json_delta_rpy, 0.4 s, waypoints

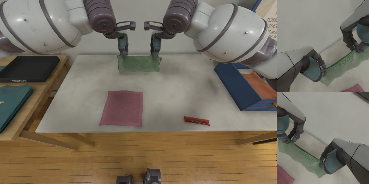R 686 -88 290, -1 4 -100, 100 6 -1, 1, tips 23 50 151, 30 71 154, 6 71 154. L 688 81 291, 0 -4 -100, -100 7 0, 2, tips 23 -50 151, 31 -73 154, 6 -73 154. Base. Head 0 54. Camera 192 1 624, 58 0 -81, 0 -100 0

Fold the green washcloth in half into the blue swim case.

{"right": {"position": {"x": 0.0, "y": -1.2, "z": -0.1}, "grip": 0.00, "thumb": {"thumb_x": 0.7, "thumb_y": 18.1, "thumb_z": -7.1}, "index": {"index_x": -0.7, "index_y": -13.8, "index_z": -5.1}, "middle": {"middle_x": 0.3, "middle_y": -5.8, "middle_z": -2.7}}, "left": {"position": {"x": 0.3, "y": -0.8, "z": 0.8}, "rotation": {"roll": 0.1, "pitch": 0.0, "yaw": 0.0}, "grip": 0.00, "thumb": {"thumb_x": 0.3, "thumb_y": -16.6, "thumb_z": -6.4}, "index": {"index_x": -0.9, "index_y": 14.2, "index_z": -5.2}, "middle": {"middle_x": 0.4, "middle_y": 4.6, "middle_z": -2.1}}, "base": {"forward": -0.7, "left": -45.7, "turn_left": -0.1}}
